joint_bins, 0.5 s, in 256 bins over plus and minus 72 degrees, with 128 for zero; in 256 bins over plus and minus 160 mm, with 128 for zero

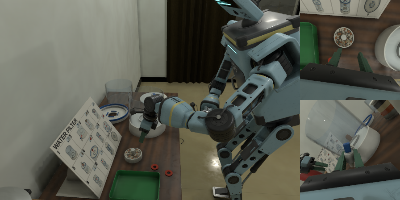R joints 34 10 -73 85 -79 -70 -38, 446 -4 82, 100 1 0, 1 -75 -66, 22. L joints 72 39 -60 88 -127 76 30, 583 251 119, 29 -6 -96, -19 -98 1, 50. Torso joints 450. Base. Camera 450 1092 761, 10 -88 -46, -100 -10 -3

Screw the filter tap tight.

125 127 131 128 125 131 171 161 128 128 128 128 128 128 128 116 128 128 128 128
